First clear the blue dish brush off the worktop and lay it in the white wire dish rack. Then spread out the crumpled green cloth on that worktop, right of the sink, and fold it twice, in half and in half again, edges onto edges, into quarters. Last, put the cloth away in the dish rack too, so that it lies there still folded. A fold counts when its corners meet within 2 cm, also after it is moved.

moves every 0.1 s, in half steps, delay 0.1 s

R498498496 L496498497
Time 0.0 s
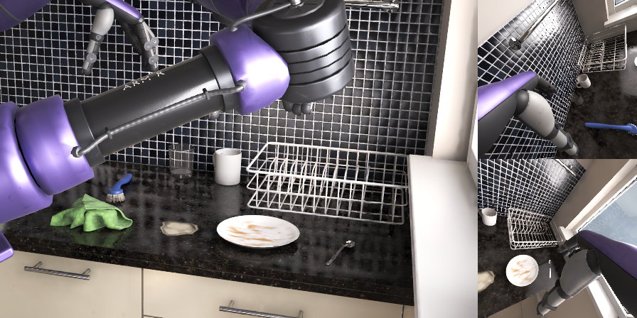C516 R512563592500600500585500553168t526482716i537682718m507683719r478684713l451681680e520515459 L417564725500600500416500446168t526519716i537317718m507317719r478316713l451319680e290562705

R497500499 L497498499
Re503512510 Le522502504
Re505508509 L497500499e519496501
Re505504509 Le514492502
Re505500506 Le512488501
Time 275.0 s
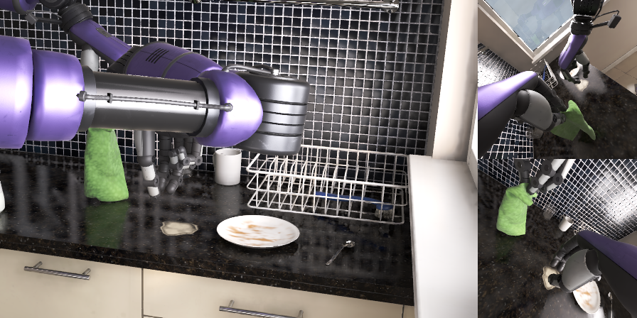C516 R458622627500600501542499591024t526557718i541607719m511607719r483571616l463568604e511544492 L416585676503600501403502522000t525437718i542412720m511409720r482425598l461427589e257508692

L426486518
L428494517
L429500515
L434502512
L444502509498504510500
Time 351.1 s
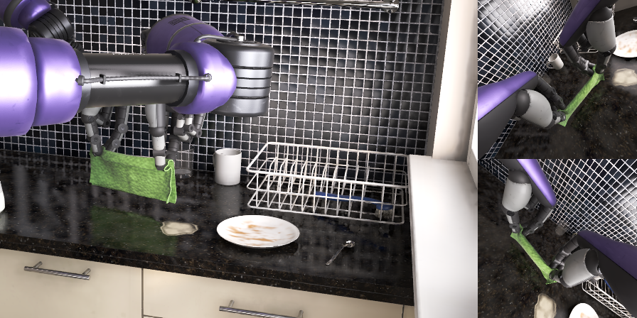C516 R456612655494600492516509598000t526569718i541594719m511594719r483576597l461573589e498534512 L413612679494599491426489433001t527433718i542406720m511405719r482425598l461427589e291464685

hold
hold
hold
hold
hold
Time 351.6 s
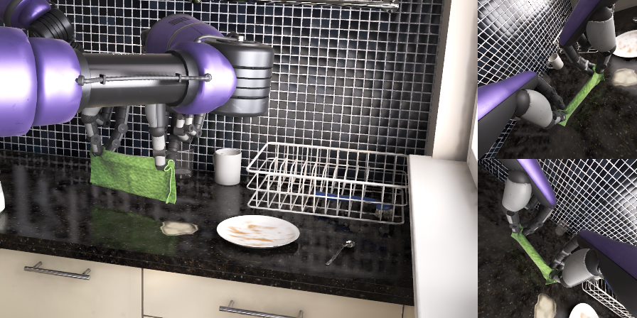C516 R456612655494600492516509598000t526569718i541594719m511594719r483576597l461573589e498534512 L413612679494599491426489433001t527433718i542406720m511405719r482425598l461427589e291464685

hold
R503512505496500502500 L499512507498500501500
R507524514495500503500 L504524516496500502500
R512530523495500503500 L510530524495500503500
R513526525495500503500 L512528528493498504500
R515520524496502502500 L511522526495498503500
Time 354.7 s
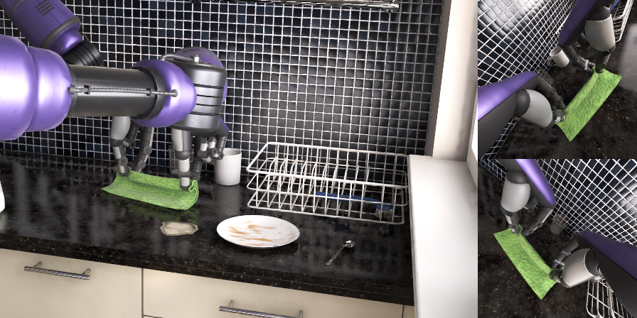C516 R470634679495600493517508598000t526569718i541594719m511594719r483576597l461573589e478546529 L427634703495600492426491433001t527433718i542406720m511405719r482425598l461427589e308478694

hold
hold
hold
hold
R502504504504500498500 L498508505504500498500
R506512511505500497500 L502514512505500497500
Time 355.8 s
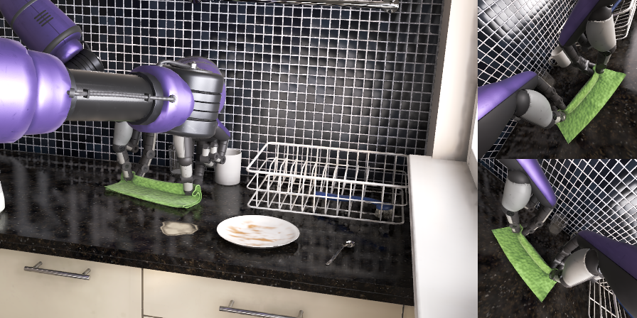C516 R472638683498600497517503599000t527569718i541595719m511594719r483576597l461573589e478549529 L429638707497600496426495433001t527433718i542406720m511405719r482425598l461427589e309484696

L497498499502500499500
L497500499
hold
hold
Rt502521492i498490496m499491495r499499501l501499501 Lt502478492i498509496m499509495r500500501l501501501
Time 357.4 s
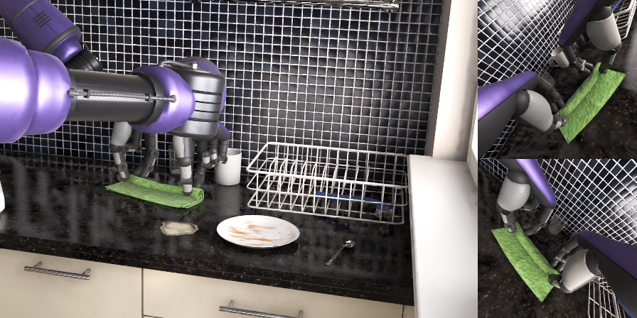C516 R472638683498600498517502599023t526557717i541606719m511606719r482570615l462568604e478549529 L429638707498600497426496433021t527441717i541393719m511394719r483429615l463431604e308484696

Rt501507498i500497499m500498499r500500495l501501495 Lr500500495l501499496
Rm500497499r500500495l502501495 Lm500501500r500499495l501499496
Rt500503499r500500495l502501496 Lt500499500r500499495l501499496
Rm500499500r500501495l501501496 Lr500499495l500499496
Rr500501495l500501496 Lr500499495l500499496
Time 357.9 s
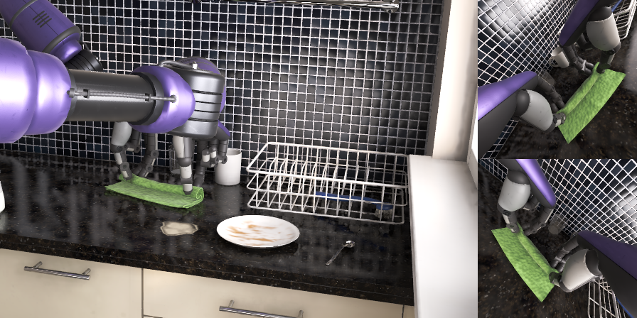C516 R472638683498600498517502599013t527564716i541603718m511603718r483570610l463570599e478549529 L429638707498600497426496433013t527435716i541396718m511397717r483429606l463429596e308484696

Rt500499500r500501495l500501496 Lr500499495l500499496
R499496498t500498501i500501501m500501501r500501496l500501497 L496498502t499502501m500500501r499499496l500499496
R503496505505500497500t500497501r499502499l500500499 L501498506505500497500t499503501i501499501m500499501r499498498l500499498
R506496511509500495500r499501502l501499502 L505498513509500495500r499498501l500500501
R507498514511502494500r500500504l501499504 L507498517511500494500t500502501r500499503l501501503
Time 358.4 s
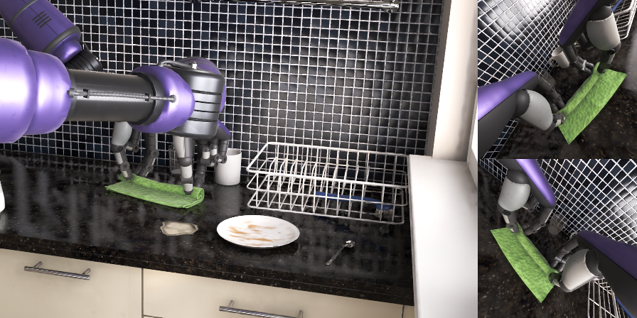C516 R473638684499600500517500599017t527561717i541605719m511604719r483572604l462571594e478549528 L430638708499600499426499433015t527437717i541395719m511396718r482427600l462428591e307486697

R507494514511502494500r500499505l501499504 L507496519511500494500r500501505l501502505
R508488511510500493500r500499504l501499504 L506490515510500493500t500502500r500502506l501502505
R506478511510500493500r500499504l501499503 L505480513510500493500t500501500r500501505l501502505
R503462505509500495500t500497500i500501500m500502500r500498505l501498505 L502466508508500494500t500504500m500498500l500501503
R499454503507500496500r500500504l500500503 L500456504507500496500m500498501r500500504l500500503
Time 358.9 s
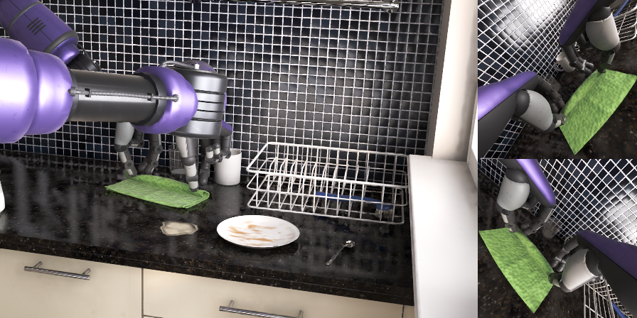C516 R476635689505599509517490598018t527561717i541605719m511605719r483571611l463569600e480547527 L432635713504600509426509433018t526439717i542394719m511396718r483428608l462431598e303490698

R502456499505500497500r500500504l500500503 L499456503505500497500l500500503
R499466498504498498500i500501500 L498464501r500500504l501500503
R499480498 L496482502r500500504l501500503
R496494497500500500500
Rt500500501 Lr500501502l501501502
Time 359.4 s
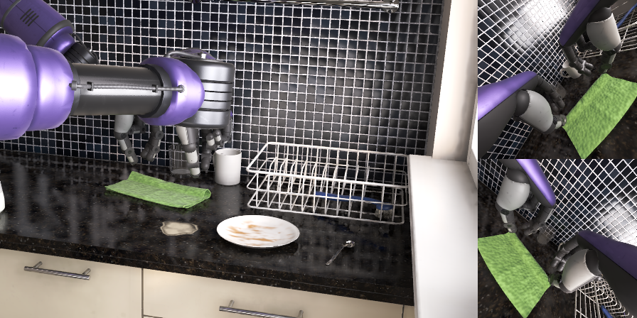C516 R477626690507599513516486598022t527558717i541606719m511606719r483570616l462568604e483544526 L433627714506599512427513433022t526442717i542394719m511394719r483428614l462431602e300487697

Lr500501502
R497496495 L497496499500502500500t500506501i500494501m500494500r500501501
R501494484501502502500 L500496496500508500500t500514501i500485501m500486500
R503494471501506502500 L503496492499514503500t500518500i500482500m500482500
R506494459501508502500e522516477 L508492485496522505500
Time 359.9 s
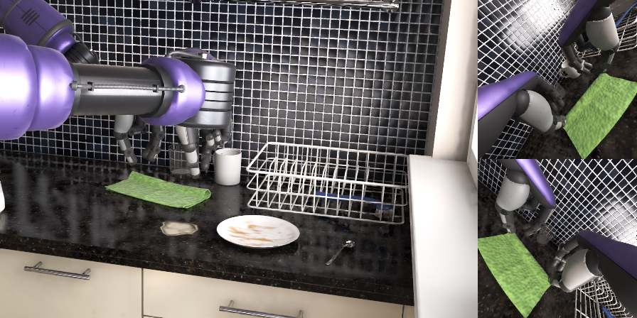C516 R477626688507599513518486597022t526558718i541606719m511607719r483570616l462568604e486543523 L433627714506599511424512436040t526451718i542385720m511385719r483429616l463432604e300486697

R506492452499510503500 L510488481494528505500
R510492445500512504500 L509490479494532505500t500502500i500498500
R510494445498510505500 L509492479494532505500
R509496443496510505500 L511492478494532505500
R507498444496510505500 L516492478494532505500
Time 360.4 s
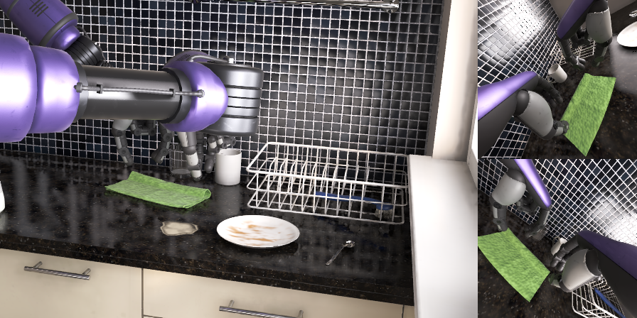C516 R480624676506598517529482594022t526558718i541606719m511606719r483570616l462568604e498544511 L437626708502600504408504461060t526461718i542375719m511375719r483429616l463432604e309472691

R503500444495510503500 L516494478496532505500
R502504447495508503500 L516496478496532502500
R500508453496506502500 L514502479498532501500
R497510456 L514506479501532502500
R496512457496502500500 L515508476501532502500e591510484
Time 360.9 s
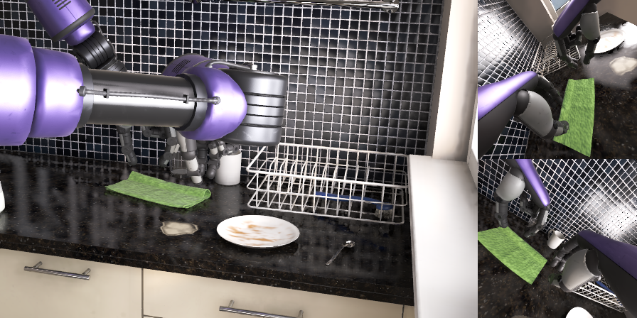C516 R481624662505598518537481591022t526558718i541606719m511606719r483570616l462568604e505545501 L441626702500600500400500493060t526461718i542375719m511375719r483429615l463432604e332459681

R497512456497502499500 L516510474500532500500e570528500
R494514458497502499500 L513512477500532500500e560536507
R494514458497502499500 L515512476500532500500e553542511
R494516458497502499500 L517510477499532498500e549546513
R496516457497502499500 L517510477499532498500e549550515
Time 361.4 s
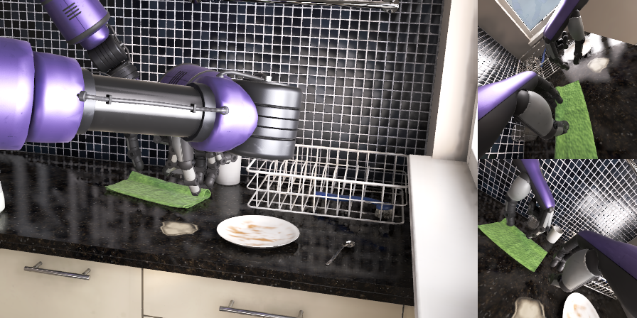C516 R481627651507598519539479590022t526558718i541606719m511606719r483570616l462568604e510549492 L446629696498600500403498525060t526461718i542375719m511375719r483429616l463432604e341464681

R493514461498502501500 L517508480501530497500e544548515
R495510464500502500500 L511508483499526498500e543548514
R495510473 L510506484499518498500e536546513
R495506482 L506504490499510498500
R495504491496500500500 L500500496499504498500
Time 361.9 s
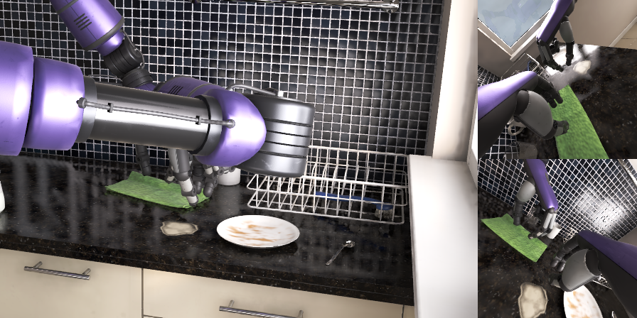C516 R480630643508597522541477588022t526558718i541606719m511606719r483570616l462568604e513552486 L451632691499600500413499549060t526461718i542375719m511375719r483429616l463432604e346470683

L497498499
hold
hold
hold
hold
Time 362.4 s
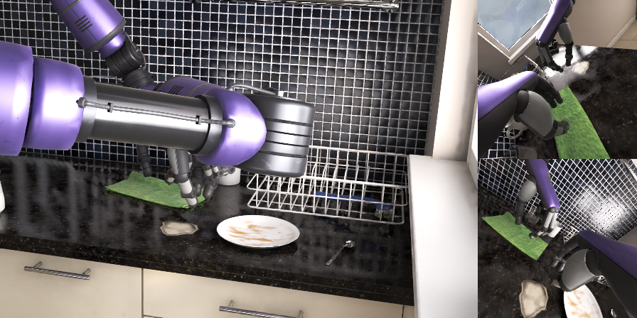C516 R480631642508598520541478589022t526558718i541606719m511606719r483570616l462568604e513551487 L451632691499600500413499550060t526461718i542375719m511375719r483429616l463432604e345470684

L499496498
hold
hold
hold
L498518501e524542515
L498536501e518562527
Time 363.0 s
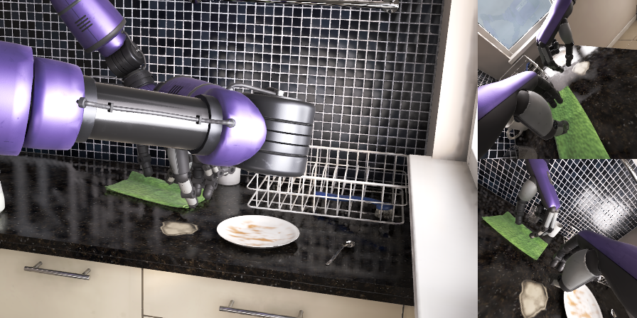C516 R480631642508598520541478589022t526558718i541606719m511606719r483570616l462568604e513551487 L451633691499600500413499550060t526461718i542375719m511375719r483429615l463432604e345472685

L498542501e515566528
L498532501e511562526
L497522499501500497500e510552519
L496516497e513548516
L496510497
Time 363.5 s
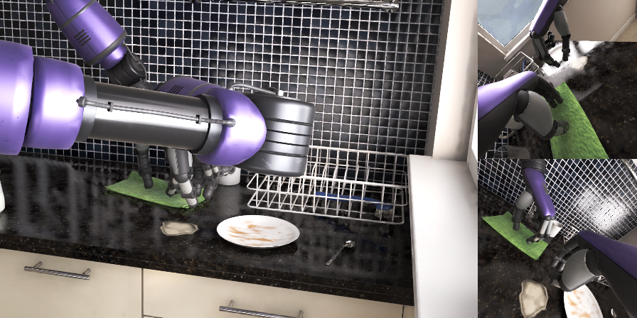C516 R480631642508598520541478589022t526558718i541606719m511606719r483570616l462568604e513551487 L451642691499600500413499550060t526461718i542375719m511375719r483429616l463432604e343481690

L497504499
hold
Li500499500m500499500
Lt500495500i500504500m500503500
Lm500504500
Lt500495500i500504500
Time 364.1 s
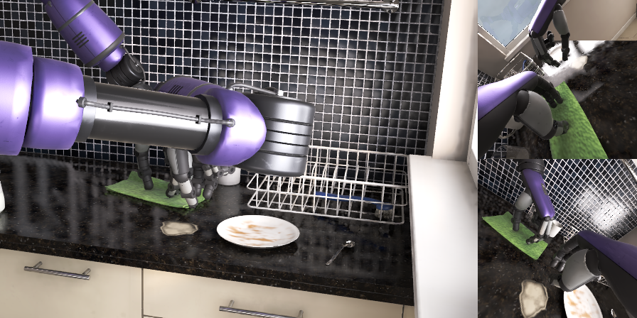C516 R480631642508598520541478589022t526558718i541606719m511606719r483570616l462568604e513551487 L452642691500600500413500550056t526460718i542377719m511377719r483429615l463432604e342482691

Lt500495500i500505500m500504500
Li500505500m500504500
Lt500496500i500505500m500504500
Lt500495500i500505500m500504501
Li500505500m500504501
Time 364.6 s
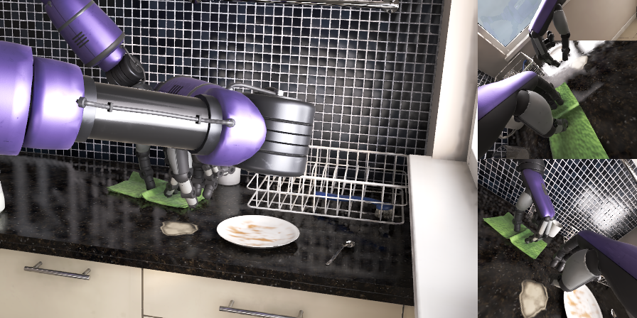C516 R480631642508598520541478589022t526558718i541606719m511606719r483570616l462568604e513551487 L452642691500600500413500550044t526454718i542384719m511383719r483429615l463432604e342482691

Lt500495500i500505500m500504500
Lt500495500i500505500m500505500
Lt500495500i500505500m500505500
Lt500495500i500505500m500505500
Lt500495500i500505500m500505500
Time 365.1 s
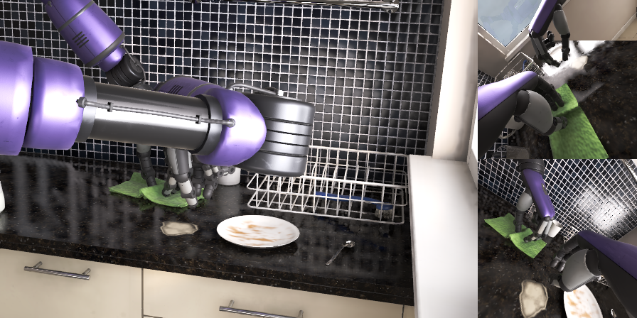C516 R480631642508598520541478589022t526558718i541606719m511606719r483570616l462568604e513551487 L452642691500600500413500550031t526448718i542391719m511390719r483429616l463432604e342482691

Lt500495500i500505500m500505500
Lt500494500i500505500m500505500
Lt500494500i500505500m500505500
Lt500494500i500505500m500505500
Lt500494500i500506500m500505501
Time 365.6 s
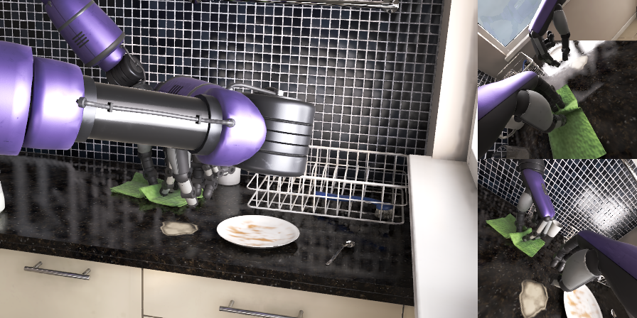C516 R480631642508598520541478589022t526558718i541606719m511606719r483570616l462568604e513551487 L452642691500600500413500550016t526441718i542399720m511398719r483429615l463432604e342482691

Lt500493499i500506500m500505500
Lt500493499i500506500m500505500
Lt500496499i500507499m500506499
Lt500498499i500507499m500506499
Li499508499m500506499
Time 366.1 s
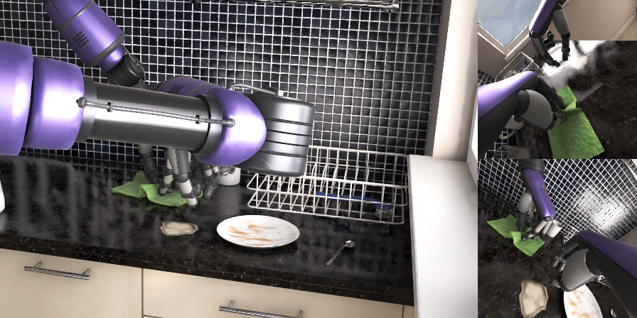C516 R480631642508598520541478589022t526558718i541606719m511606719r483570616l462568604e513551487 L452642691500600500413500550006t526437718i542406720m511404720r483429615l463432604e342482691

Li499502499m500501499
Lt501488497i498505498m499504498r500500498l500500498
Lt502479494i498508496m499508496r500500495l501499495
Lt503473492i497512496m499512495r500500495
Lr500500495l502499496
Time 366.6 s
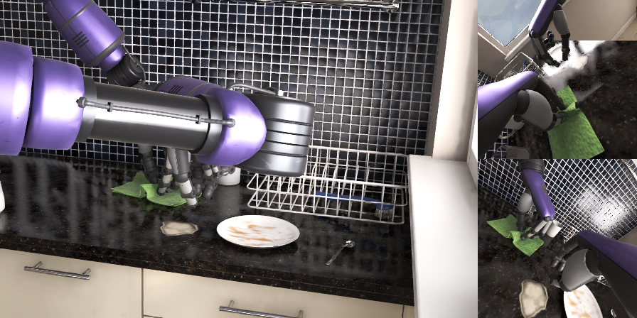C516 R480631642508598520541478589022t526558718i541606719m511606719r483570616l462568604e513551487 L452642691500600500413500550002t526436718i542409719m511406719r483430612l463431601e342482691

Li497511496r500499495l501499496
Li497512496r500499495l501499496
Lt503475492r500499495l500499496
Lm498511495r499499495l500499496
Li497512495m498512495r499499495l500499496
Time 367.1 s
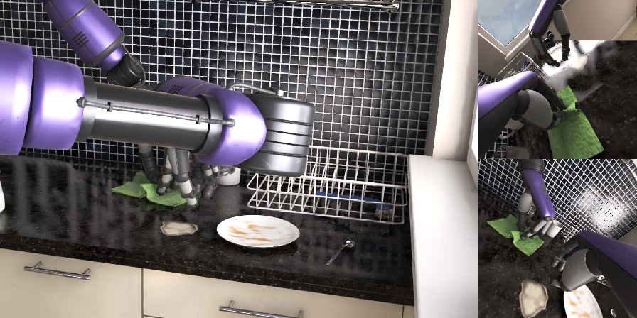C516 R480631642508598520541478589022t526558718i541606719m511606719r483570616l462568604e513551487 L452642691500600500413500550000t526435718i542410720m512407719r483429605l463429594e342482691

Lr499499495l500499496
Lr500498496l500499497
Ll500498498
Lr499497498
hold
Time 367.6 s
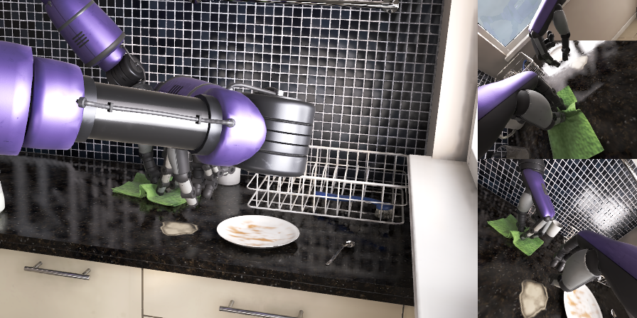C516 R480631642508598520541478589022t526558718i541606719m511606719r483570616l462568604e513551487 L452642691500600500413500550000t526435718i542410720m510407719r482425598l461426589e342482691

Lr499498499
hold
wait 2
L496486500
L496468500e514502497
L497454499e508500498
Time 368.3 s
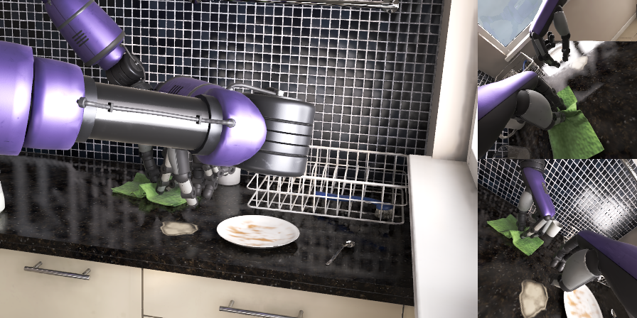C516 R480631642508598520541479589022t526558718i541606719m511606719r483570616l462568604e513551487 L452639691500600500413500550000t526435718i542410720m510407719r482425598l461426589e340480690

L497450499e511494494
L497444499e509494495
L497438499e508490494
L497432499e511486490
L499430498e507488492
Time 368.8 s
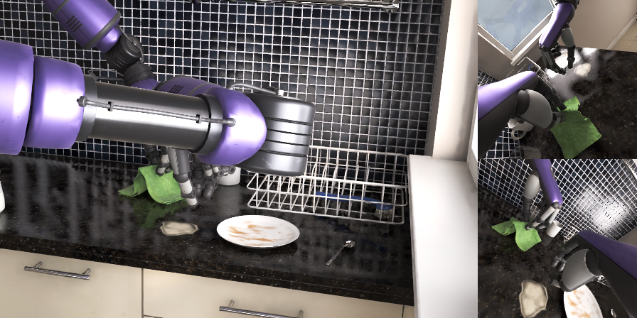C516 R480631642508598520541479589022t526558718i541606719m511606719r483570616l462568604e513551487 L451624691500600500413500550000t525435718i542410720m510407720r482425598l461426589e333472689

L500430500e508492494
L498432501e507496496
L497440499e512500498
L497452499
L499474498
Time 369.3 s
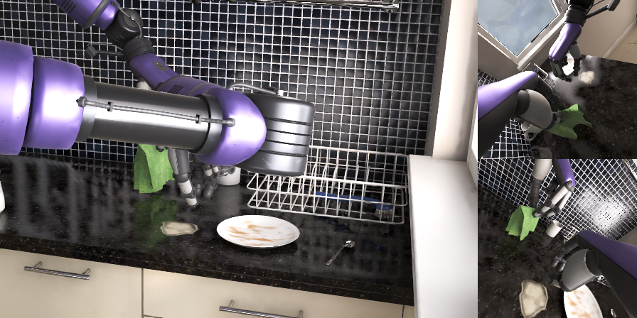C516 R480631642508598520541478589022t526558718i541606719m511606719r483570616l462568604e513551487 L451608691500600500413500550000t526435718i542410720m510407720r482425598l461426589e326466687

hold
hold
hold
hold
hold
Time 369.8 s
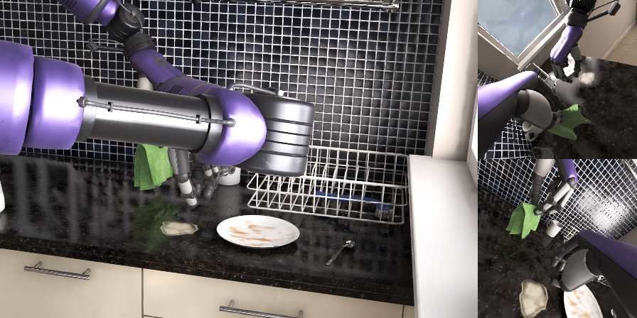C516 R480631642508598520541478589022t526558718i541606719m511606719r483570616l462568604e513551487 L452607691499600500413499550000t526435718i542410720m510407719r482425598l461426589e326466686

hold
hold
hold
hold
hold
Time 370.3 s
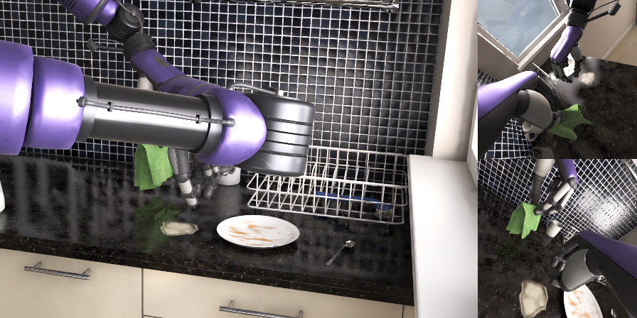C516 R480631642508598520541478589022t526558718i541606719m511606719r483570616l462568604e513551487 L452607691499600500413499550000t526435718i542410720m510407719r482425598l461426589e326466686

hold
hold
hold
hold
hold
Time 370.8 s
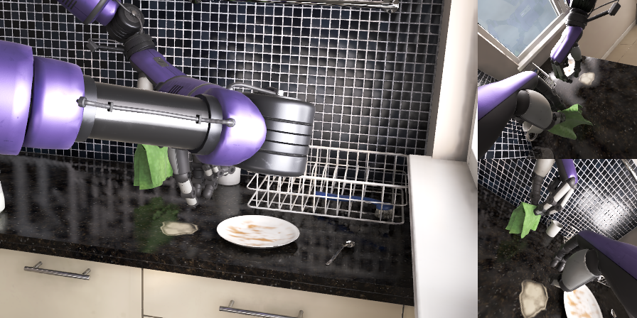C516 R480631642508598520541478589022t526558718i541606719m511606719r483570616l462568604e513551487 L452607691499600500413499550000t526435718i542410720m510407719r482425598l461426589e326466686

hold
hold
hold
hold
hold
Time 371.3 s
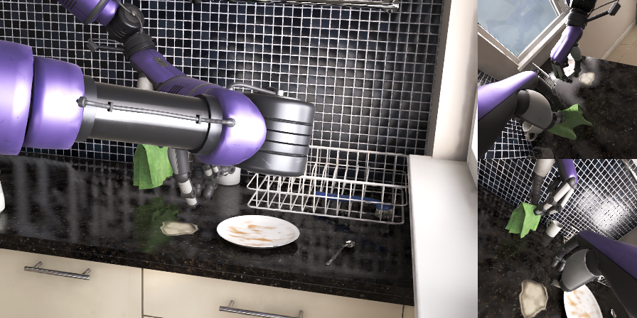C516 R480631642508598520541478589022t526558718i541606719m511606719r483570616l462568604e513551487 L452607691499600500413499550000t526435718i542410720m510407719r482425598l461426589e326466686

hold
hold
hold
hold
hold
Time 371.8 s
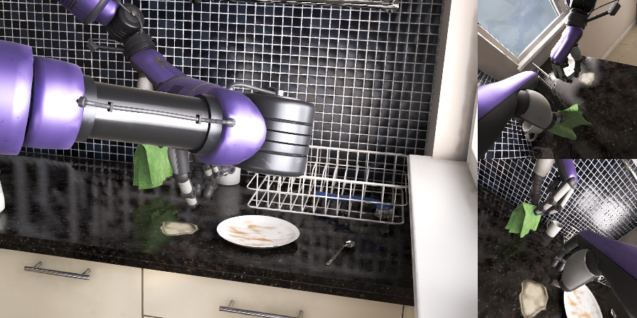C516 R480631642508598520541478589022t526558718i541606719m511606719r483570616l462568604e513551487 L452607691499600500413499550000t526435718i542410720m510407719r482425598l461426589e326466686

hold
hold
hold
hold
hold
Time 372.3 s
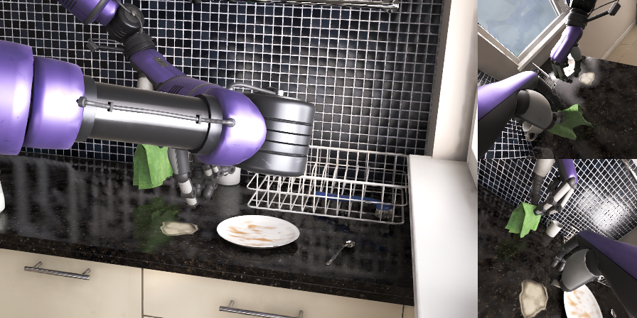C516 R480631642508598520541478589022t526558718i541606719m511606719r483570616l462568604e513551487 L452607691499600500413499550000t526435718i542410720m510407719r482425598l461426589e326466686

hold
hold
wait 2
L501498497496500493500
L503500494493500486500
L505504493486500478500
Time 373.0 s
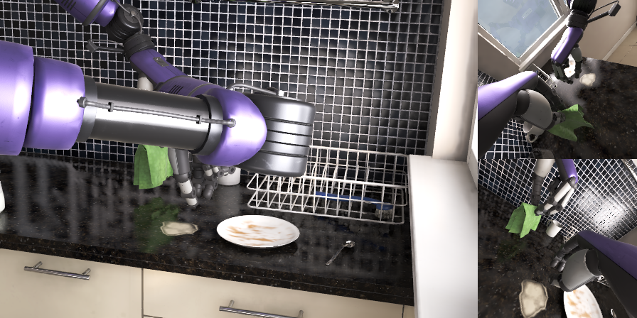C516 R480631642508598520541478589022t526558718i541606719m511606719r483570616l462568604e513551487 L453607690504600498413505550000t525435718i542410720m510407720r482425598l461426589e323469689

L509506491482500471500
L510508493482500469500t503475492
L509506495482498471500
L504508498486498478500
L499512498490498485500
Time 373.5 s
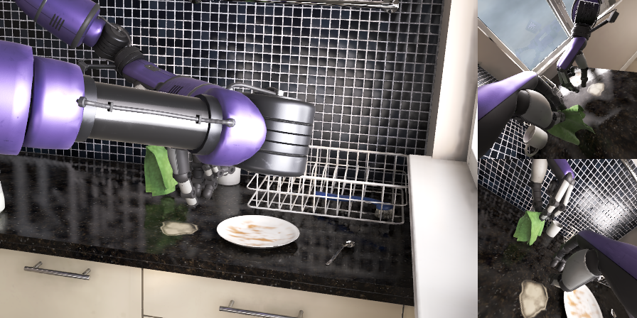C516 R480631642508598520541478589022t526558718i541606719m511606719r483570616l462568604e513551487 L458609688526595484418530548000t525434718i542410720m510407720r482425598l461426589e307492699

L493518499494498488500
L487522505495498491500
L478520509
L474516511
L472512512499500498500
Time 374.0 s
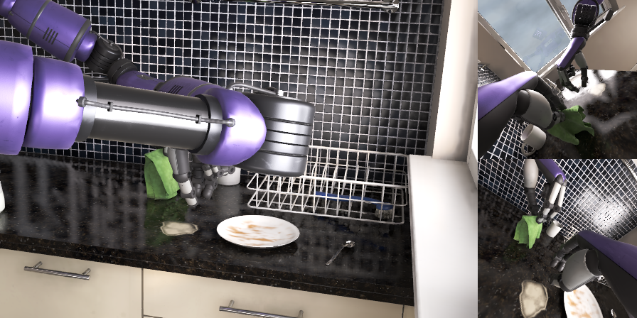C516 R480631642508598520541478589022t526558718i541606719m511606719r483570616l462568604e513551487 L455614689532593482419537546000t525434718i542410720m510407720r482425598l461426589e301502702

L472510512e526504502
L472506515
L470504516
L470504516
L473502514
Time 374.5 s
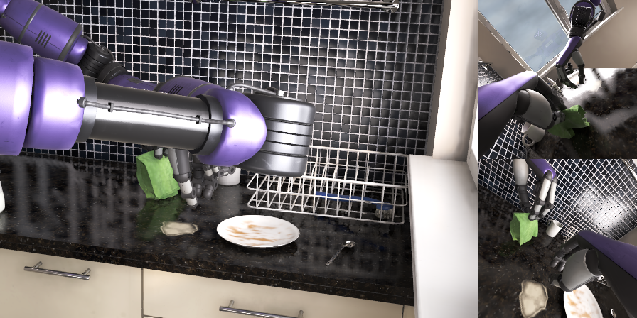C516 R480631642508598520541478589022t526558718i541606719m511606719r483570616l462568604e513551487 L448617693533593481420538546000t525434718i543410720m510407720r482425598l461426589e295503701

L483498507
hold
hold
hold
hold
